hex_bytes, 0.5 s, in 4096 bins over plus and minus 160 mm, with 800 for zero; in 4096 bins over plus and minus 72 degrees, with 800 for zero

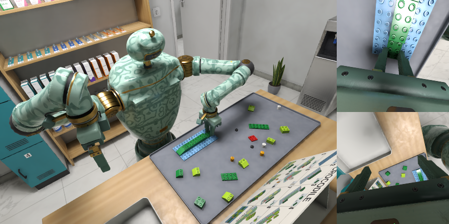R -238 390 341, -1 100 0, -36 0 93, 110. L 126 713 692, 0 100 0, -55 0 83, 25. Base. Camera 1542, -8 62 78, 99 13 0

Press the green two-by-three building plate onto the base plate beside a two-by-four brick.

8008008008008008000007FF8097E07FE7FB800A3E800800800
